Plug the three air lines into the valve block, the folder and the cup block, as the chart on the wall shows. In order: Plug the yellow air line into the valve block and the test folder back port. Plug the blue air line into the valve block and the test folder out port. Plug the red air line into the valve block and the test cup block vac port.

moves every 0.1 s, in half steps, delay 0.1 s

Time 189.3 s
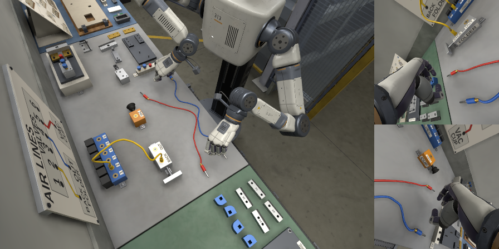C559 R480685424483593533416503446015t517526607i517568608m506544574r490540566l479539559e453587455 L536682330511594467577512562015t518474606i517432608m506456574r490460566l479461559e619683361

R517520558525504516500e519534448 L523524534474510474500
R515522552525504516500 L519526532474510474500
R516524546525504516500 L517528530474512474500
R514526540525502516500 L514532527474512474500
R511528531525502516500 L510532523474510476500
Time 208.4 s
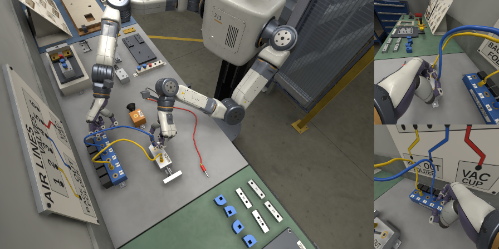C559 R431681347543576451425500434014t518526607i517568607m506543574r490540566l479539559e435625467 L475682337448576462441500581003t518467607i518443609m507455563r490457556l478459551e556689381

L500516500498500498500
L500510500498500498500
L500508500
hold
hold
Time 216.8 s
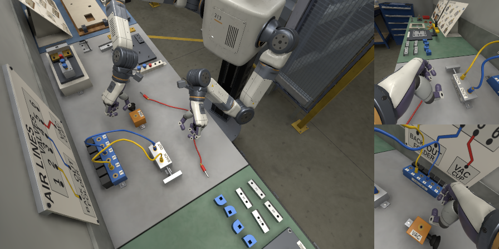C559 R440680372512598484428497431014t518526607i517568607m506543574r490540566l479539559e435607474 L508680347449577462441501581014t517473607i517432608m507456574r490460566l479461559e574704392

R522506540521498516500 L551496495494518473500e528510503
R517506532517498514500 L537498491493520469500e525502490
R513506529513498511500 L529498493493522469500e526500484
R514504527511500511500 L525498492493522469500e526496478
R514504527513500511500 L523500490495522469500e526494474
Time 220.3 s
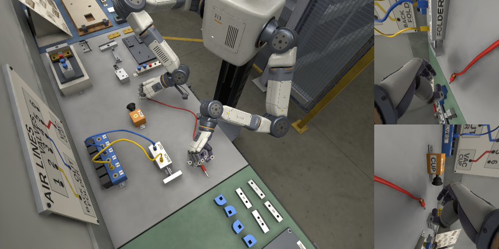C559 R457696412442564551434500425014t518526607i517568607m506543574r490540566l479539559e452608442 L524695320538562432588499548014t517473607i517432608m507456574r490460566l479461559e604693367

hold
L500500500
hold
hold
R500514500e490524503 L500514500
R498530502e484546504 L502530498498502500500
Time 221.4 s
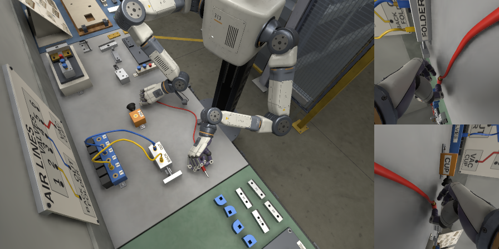C559 R456707412441562552434500425014t518526607i517568607m506543574r490540566l479539559e451619441 L525706320537561430589500546014t517473607i517432608m507456574r490460566l479461559e608695370

R500514502 L498514500
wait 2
Lt501500500i500501500
Rt501499501i500499501
Rt502504501i501495501 Lt502495500i501506500
R498500500 L500500500t501495500
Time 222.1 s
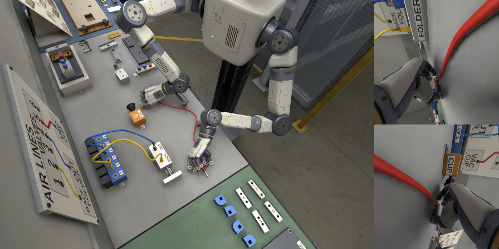C559 R456708413441562551434499425014t516527606i517568608m506543574r490540566l479539559e452621440 L525708320537561430589500546014t516474607i517432608m507456574r490460566l479461559e608695371

R498498500t501504500i500495500 L500498500i501506500
Ri501494500 L500498500i501506500
Ri501495500 Li500505500
Rt501502500i501495500 Lt500498500i500506500
Rt500503500i500494500 Lt500497500i500506500
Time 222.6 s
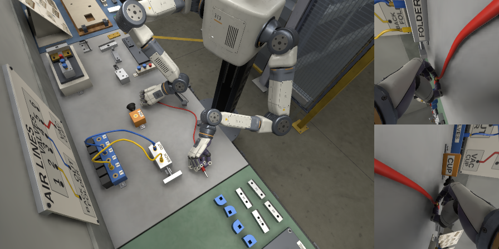C559 R456708412441562552434500425005t517531606i518560608m506543574r490540566l479539559e451620440 L525708320537561430589500546005t517469607i518441608m507456574r490460566l479461559e608695371

Rt500504500i500497500 Lt501497498i501504497
Rt501507496i502492495m500500499r500500499l500501499 Lt502488493i503512491m500500498r500500498l500500498
Rt502514491i503486490m500500497r500500497l501501498 Lt503480487i505518485m500500497r500500497l501500497
Rt503521486i505479484l501500497 Lt502478486i505521484m500500497
Rm500500497r500500497l501500497 Lt502477486i505522484m500500497r500500497l501499497
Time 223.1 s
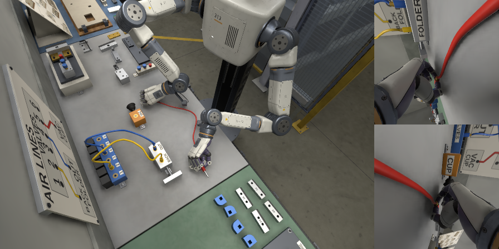C559 R456708413441562552434500425002t518533606i519558608m506543572r490540564l479539558e451620440 L525708320537561430589500546003t518467606i518443608m507456572r490460564l479461557e608695371

Rt502522487i504479486m500500497r500500497 Lt502477485m500500497r500500497
R500500500t502518490i504483489m500500497r500500497l500500498 Li505523483m500500497l500500498
R500498500t502517490m500500497r500500497l500500498 L498498500m500500497r500500497l500500498
R500480496t501513493i503486492m500500497r500500497l500501498 L498480502
R499460490498500498500t501511494i503488493m500500497l500501498 L493460505502500502500m500500497r500499497l500499498
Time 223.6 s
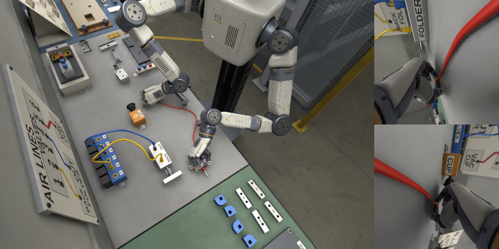C559 R456708413441562552434500425002t518533607i518558609m507544567r490540560l479539554e451620440 L524708320537561430589500546002t518467607i519443609m507456567r491460559l479460554e608695371

R496438482492502495500m500500497r500501497l500501498 L489438513507498507500e476486482
R492428475485506491500l500501498 L484428517517498512500i505523482m500500497r499499498l500499498
R487430469475510484500 L480430518525496516500
R483442466470510481500t503510495m500501499r499501499l500501499 L480442518528496519500
R479448464468510481500 L478448520530496521500m500499499r500498499
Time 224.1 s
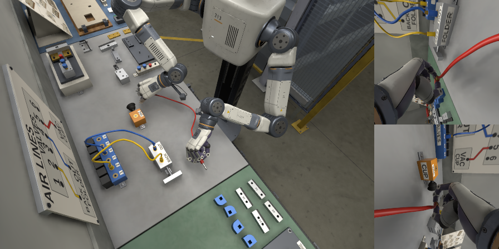C559 R455694407447571547431497427000t516535606i526555608m507544564r491541557l478541551e448609447 L521694323533571437588502548002t518466607i519443609m507456563r490459557l478459551e601693367

R477452462468510481500 L478452520530496521500
R476456458468510479500t504510495i494489492r500502500 L474456522532496521500
R472460453468510479500 L472460521532496521500
R470466453468510479500 L472464523530494521500
R468470451468510481500 L472468523530494521500
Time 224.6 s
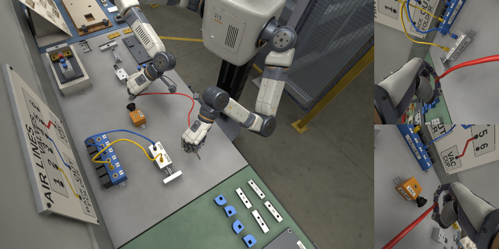C559 R449681394467591525423490437001t517535606i525556608m507545563r490543556l478542551e442604460 L514681330517592464585505552003t518466607i519443609m507455562r490457556l478459551e589691367

R467472447468510481500 L470472525530496521500
R465476445468510479500t504510495i496488492 L468474525532496521500
R465480445468510479500 L465478527532494521500e465494505
R465484445468510481500t505513493i498486490 L465482527530494521500e480492498
R467486443468510481500t505516491i501484489 L467486527530496521500e490494495
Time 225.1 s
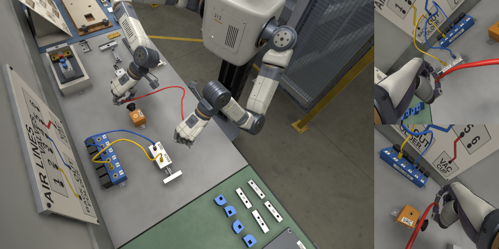C559 R441675379486599500415488448002t518534607i521557609m507545563r490543556l478542551e438607467 L505675339500600491582505557003t518466607i519443609m507455562r490457556l478459551e577690369

R465490443468512481500t504518489i503483488 L467488527530496523500e492496497
R465492443468512479500t501521487i504482488 L467492527532496523500e498500502
R465496443466510479500t500523485i504481486 L467496527532496521500e500502504
R467500445466510481500t500524484i505480485 L467498527532496521500e504506504
R469504447468510481500 L467502527530496521500e507510507
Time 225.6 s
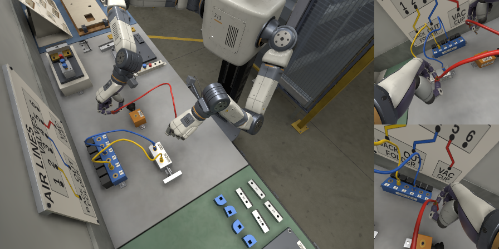C559 R433673365502597475409491459002t523533607i519556608m507545563r490543556l478542551e436613467 L496672346483597516579504561003t518466607i519443609m507455562r490457556l478459551e575689368

R471506449468510481500 L470504525530494523500e513512509
R470508451468510481500 L472508523532494523500e515516511
R472512451466512479500 L474512524532496523500e510522521
R472518451468510481500 L472516523530496521500e510524525
R473526449477508488500 L469524527521498514500e512518519
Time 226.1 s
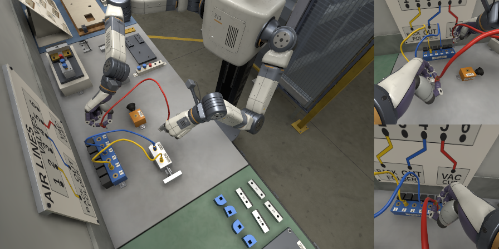C559 R425674349515582445404498471002t523534607i519556608m507545563r490543556l478542551e435623466 L487674354462582543576501565003t518466607i519443609m507455562r490457556l478459551e578693371

R473536449489504493500 L469534527511498507500e510516519
R481536462t498523483 L480536518
R490532481498500500500 L489530509
R497518494 L495518506500500502500
Rt498520487i504482488m500501499r500500499 L500506502
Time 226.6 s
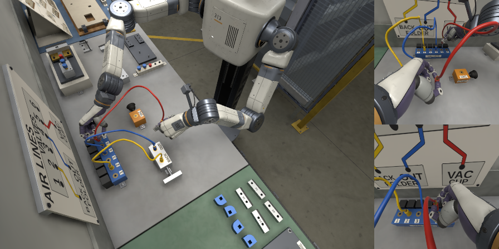C559 R420683340518577438404501473002t523534607i518557608m507545563r490543556l478542551e438631458 L481681359458576549575499566003t518466607i519443609m507455562r490457556l478459551e580697376

R502500500t497515490i503486491m500501498r500501498l500501499
Rt496511493i502490494
hold
Ri502489494m500500501r500499500l500499501
hold
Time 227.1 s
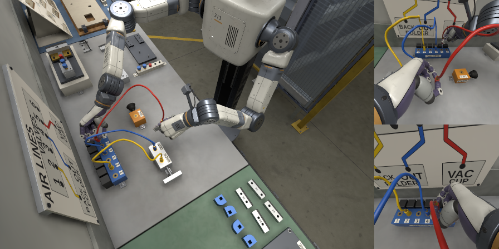C559 R420683339518576438404500473003t519534607i518558609m507545561r490544555l478543550e439632458 L481681359457576548575500566003t518466607i519443609m507455562r490457556l478459551e580698377

hold
hold
hold
hold
hold
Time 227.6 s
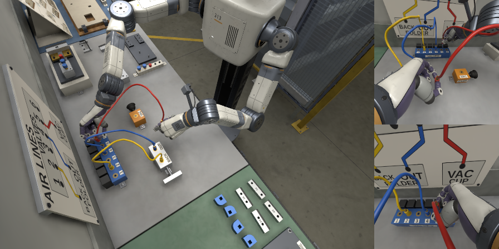C559 R420683339518576438404500473003t517534606i518558609m507546562r490543555l477542551e439632458 L481681359457576548575500566003t518466607i519443609m507455562r490457556l478459551e580698377

hold
hold
hold
R500506498492502499500t502510495i503487492r500500501l501500500
R500512498486500499500
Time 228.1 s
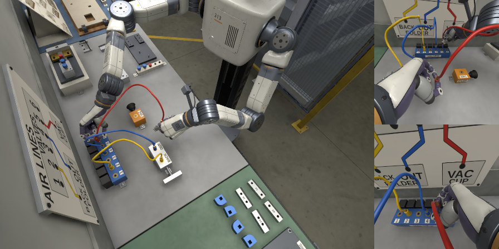C559 R420683339517576438404500473003t517534606i518558609m507546562r490543555l478542551e439632458 L481681359457576548575500566003t518466607i519443609m507455562r490457556l478459551e580698377

R502516500486500499500
R502512502488500499500
hold
hold
R500500498
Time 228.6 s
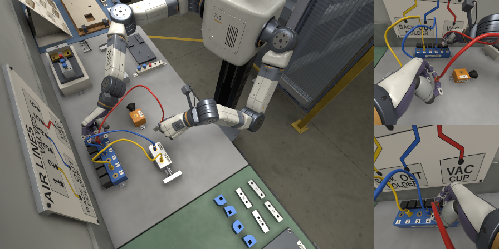C559 R421685339518570431404498473003t517534606i518558609m507546562r490543556l478542551e438637461 L481681359457576548575500566003t518466607i519443609m507455562r490457556l478459551e580698377

hold
hold
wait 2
R502502500
R502504500
R502506500
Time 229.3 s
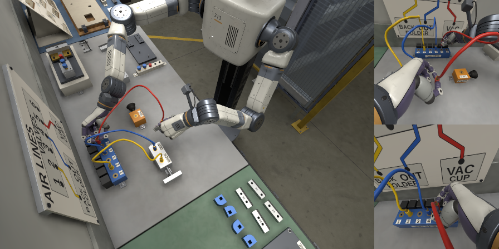C559 R421685339518570431404498473003t517534606i518558609m507546562r490543556l478542551e438637460 L481681359457576548575500566003t518466607i519443609m507455562r490457556l478459551e580698377

hold
R500504500
hold
R500504500
R500504500
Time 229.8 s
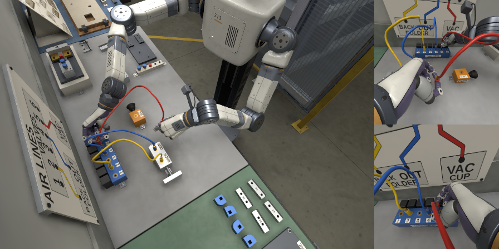C559 R421687339518570431404498473003t517534606i518558609m507546562r490543556l478542551e438637460 L481681359457576548575500566003t518466607i519443609m507455562r490457556l478459551e580698377

R500504500
R500504500
R502506500
R502508500
R500506500t502511495i503486491
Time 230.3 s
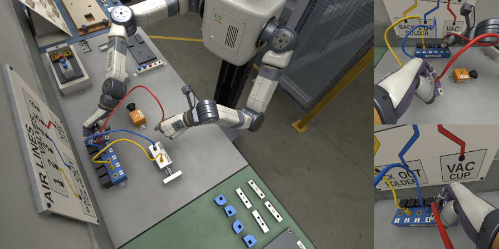C559 R421688339518570431404498473003t517534606i518558609m507546562r490543556l478542551e438638460 L481681359457576548575500566003t518466607i519443609m507455562r490457556l478459551e580698377

R500506500t502514493i503484489
Rt502516491i504482487
R500504500t502512494i503486491r499501499
R500504500t501510495i502488492
R500506500
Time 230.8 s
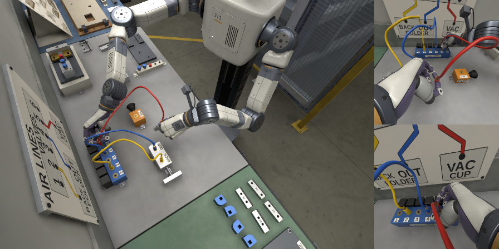C559 R421689339518570431404498473003t517534606i519558609m507546562r490543556l478542551e438639460 L481681359457576548575500566003t518466607i519443609m507455562r490457556l478459551e580698377

R500508500 Lt501478485i505523481l500499500
Rt502512494i502486490
R500500500t502515492i502483488
Rt503517491i503482487
hold
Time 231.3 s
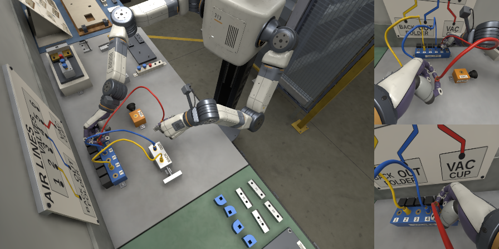C559 R421689339518570431404498473003t517534606i519558609m507546562r489544555l478542551e438639460 L481681359457576548575500566003t518466607i519443609m507455562r490457556l478458551e580698377

hold
hold
hold
Ri503483489
R500502500t502512493i502487492m500500499l500501499
R500504500t502511494i502488493l500501500
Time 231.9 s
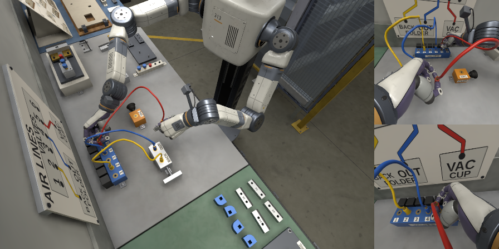C559 R421689339518570431404498473003t517534607i519558609m507546562r489544555l478542551e438639460 L481681359457576548575500566003t518466607i519443609m507455562r490457556l478458551e580698377

R500506500
R500506498t501512494i499487492m500500501l501499501
R500508498t502514492i501485490
R500508500500500500500t502517491i502483488r500499500
R500508500t503519489i503480486
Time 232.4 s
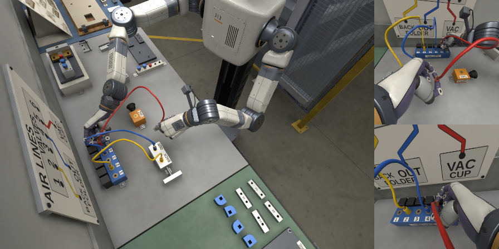C559 R421690339518570430404498473003t517534606i519558609m507545562r489544555l478542551e438639460 L481681359457576548575500566003t518466607i519443609m507455562r490457556l478458551e580698377

Rt503521487i505478485
Rt503523485i505477483
hold
hold
R500512500
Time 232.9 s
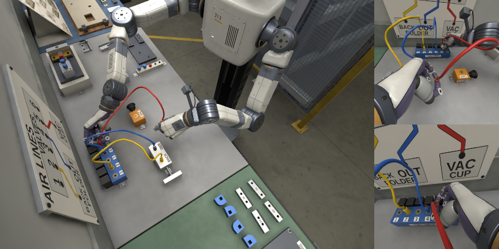C559 R421690339518569430404498473003t517534606i519558609m507546562r490543556l478542551e438640460 L481681359457576548575500566003t518466607i519443609m507455562r490457556l478458551e580698377

R500520500
R500526500
R500526498
R500526500
R502530500
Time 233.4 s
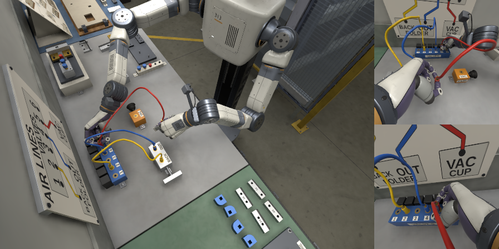C559 R421692339518569430404498473003t517534606i519558609m507546562r490543556l478542551e439641460 L482681359457576548575500566003t518466607i519443609m507455562r490457556l478458551e580698377

R500532500
R500532498
R500528498
R502524500
R502524500
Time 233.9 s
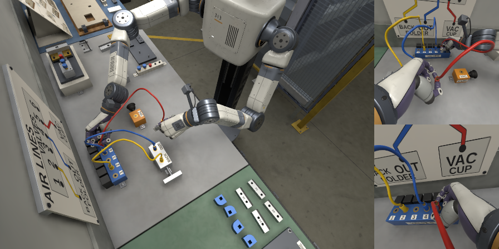C559 R421694339518569430404498473003t518534606i519558609m507546562r490543556l478542551e439643460 L482681359457576548575500566003t518466607i519443609m507455562r490457556l478458551e580698377

R502524498
R502528498
R500530498
R500532498
R500534498
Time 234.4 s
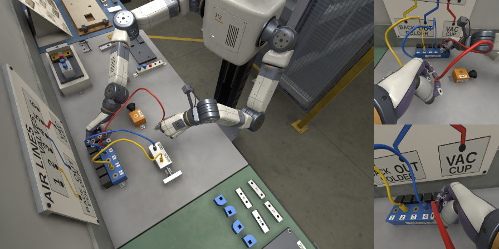C559 R421695339518569430404497473003t518534606i519558609m507546562r490543556l478542551e439643459 L482681360457576548575500566003t518466607i519443609m507455562r490457556l478458551e580698377

R500536498
hold
R500536500
hold
hold
R500538498
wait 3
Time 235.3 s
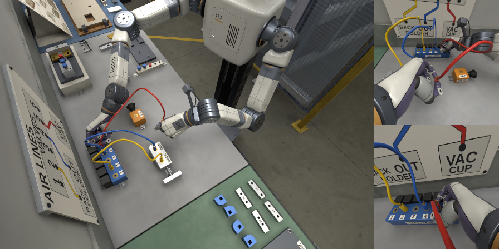C559 R421695339517569429404497473003t519535605i519558609m507546562r490543556l478542551e439644459 L482681360457576548575501566003t518466607i519443609m507455562r490457556l478458551e580698377

R500534500
R500528500
R500522500
R500516500
R502510498
R502504498
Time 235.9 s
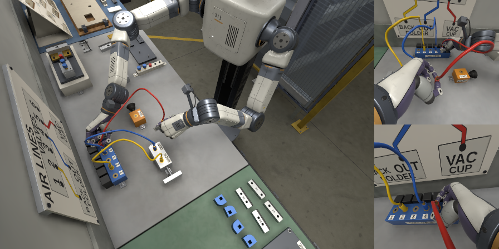C559 R421695339518569430404498473003t519534606i519558609m507546562r490543556l478542551e439643459 L482681359457576548575500566003t518466607i519443609m507455562r490457556l478458551e580698377

R502498498
R502494500
Rt502522486
R500494500t503521487i505478483
Rt503522486i505477482
hold
R500498500t503522485
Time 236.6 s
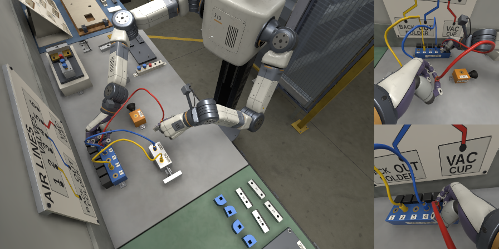C559 R421695339518570431404498473002t518535606i518558609m507546562r490543556l478542551e439642460 L481681359457576548575500566003t518466607i519443609m507455562r490457556l478458551e580698377

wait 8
Rt502514492i503485490
Rt500503499i500497499
R500500500t500498500i500502500
Rt500496501i500504500
Rt500492500i499509499m500499502r500499501l500499501
Rt500490501i499509498m500498506r500499502
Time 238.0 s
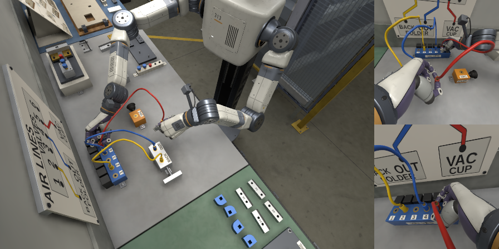C559 R421694339518569430404498473006t517532606i518560610m507546562r490543556l478542551e439643460 L481681359457576548575500566003t518466607i519443609m507455562r490457556l478458551e580698377

Rt500496500i499506499m500498507r500500505l501498505
Rm500499507r500499504l501499504
R499496506i500500499m500500505r500499506 L498498502
R496482518i500499500m500500504l500501503 L492492503e497492490
R495464536r500499504 L483482506e496484480
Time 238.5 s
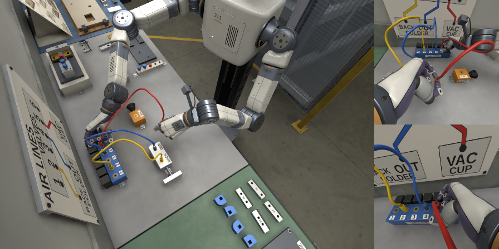C559 R421694339518570431404498473015t517526607i517568608m507543572r490541561l478539555e439642460 L481681359457576548575500566003t518466607i519443609m507455562r490457556l478458551e580698377

R495454556500496500500r500500502l500500502 L479468506e489474471
R496452566502490500500r500500502 L477460506500498500500
R500460564504478500500r500500501l501500501 L478458502500494500500
R507470557504468502500l501500501 L478466504500488500500e482478478
R511480551504462502500 L477474506500478500500e490480481
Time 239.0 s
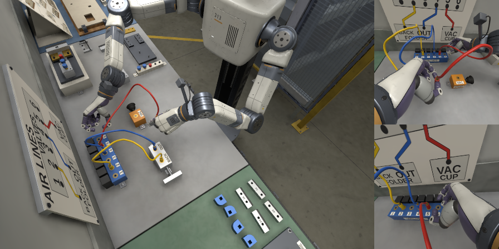C559 R420685351521570432405498469015t517526607i517567608m507543574r490541566l478540558e432635475 L477674360456576548574500567003t518466607i519443609m507455562r490457556l478458551e576692372

R516488546506462503500l500499501 L475486514500472500500e486488495
R518490544506462501500 L470496523500470500500e480494502
R518494542504462500500 L463508531500468500500e480494500
R515496534504466502500e498480524 L459518534500468500500e480490498
R514500527504466502500e496518526 L456526540500470500500e476486500
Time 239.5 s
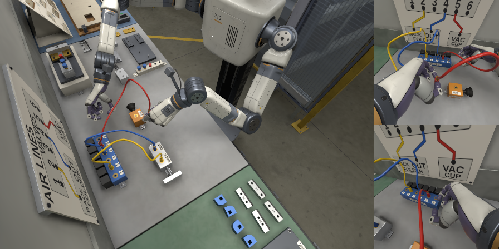C559 R425680365542573447422498437015t517526607i517567608m507543574r490540566l478539560e430623486 L468671364446576536555500583003t517466607i519443609m507455562r490457556l478458551e571689369

R516504524504464502500 L450534544500470500500t503478486i506524480e470484503
R514502523504464502500 L445540547500470500500e459484508
R512500517504466502500 L448538541500472500500e454492522
R507500511502472502500 L457530532500478500500
R506500505502482500500 L466520519500484500500
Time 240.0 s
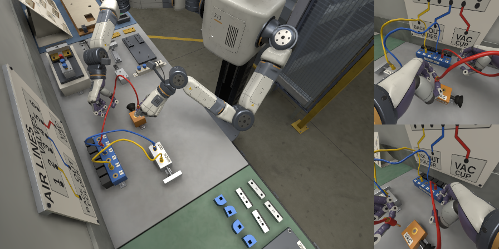C559 R429681372553576464444499417015t517526607i517567608m507543574r490540566l478539560e429630490 L455679375439576520531500595003t518467607i518443609m507455562r490457556l478458551e563686371

R504502502502490500500 L475516512
R502500500 L485508507500496500500
R502500500500498500500
hold
hold
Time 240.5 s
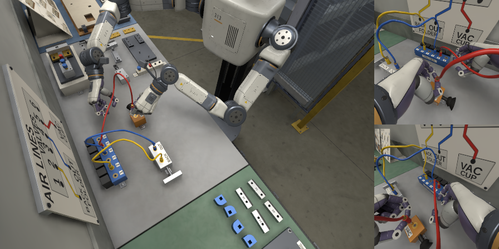C559 R430681373556577469452500412015t517526607i517567608m507543574r490540566l478539560e429633490 L449683378437576515524500597003t518467607i518443609m507455562r490457556l478458551e557686376

hold
L500510498498500498500
L500518498496500498500
L500520500496500498500
L500514500
L500508500498500500500
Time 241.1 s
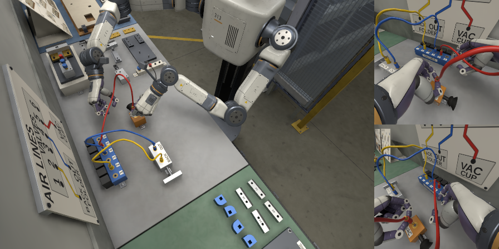C559 R430681373556577469452500412015t517526607i517567608m507543574r490540566l478539560e429633490 L450685377438578514523502597003t518467607i518443609m507455562r490457556l478458551e558687377

hold
hold
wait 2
L500502500
L500504500
L500506500
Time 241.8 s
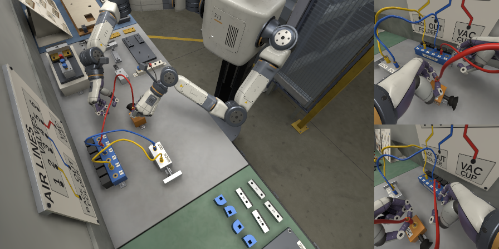C559 R430681373556577469452500412015t517526607i517567608m507543574r490540566l478539560e429633490 L450687377438578513524502597003t518467607i518443609m507455562r490457556l478458551e558687377

hold
L500504500
hold
L500504500
L500504500
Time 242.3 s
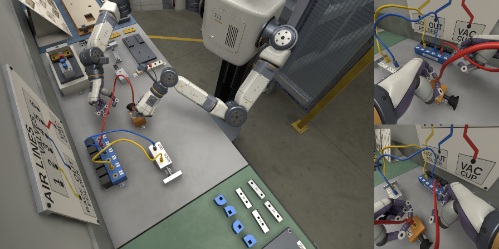C559 R430681373556577469452500412015t517526607i517567608m507543574r490540566l478539560e429633490 L450688377438578513523502597003t518467607i518443609m507455562r490457556l478458551e558688377

L500504500
L500504502
L500506500
L500508500
hold
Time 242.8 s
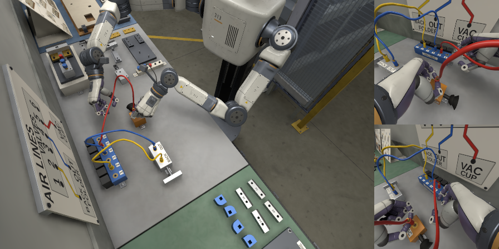C559 R430681373556577469452500412015t517526607i517567608m507543574r490540566l478539560e429633490 L450689378438578513524502597003t518467607i518443609m507455562r490457556l478458551e559688377

L500504500
hold
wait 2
L500504500t502477484i505522483
L500512500
L500520498
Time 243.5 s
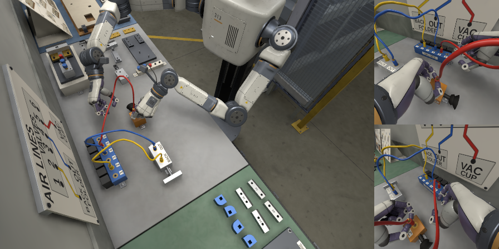C559 R430681373556577469452500412015t517526607i517567608m507543574r490540566l478539560e429633490 L450690378438578513523502597003t518467607i518443609m507455562r490457556l478458551e559689378

L500522498
L498524498
R498502498 L498522498
L500524498
L500528498
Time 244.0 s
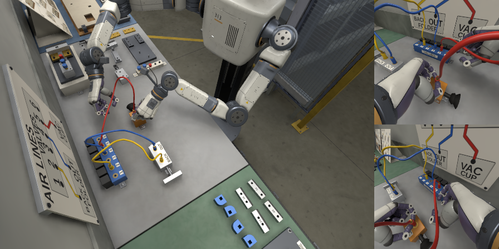C559 R430680373556577469452500412015t517526607i517567608m507543574r490540566l478539560e429633490 L450693378438577513524503597003t518466607i519443609m507455562r490457556l478458551e560690379

L498530498
L498530498
L498526498
L498524498
L498524498
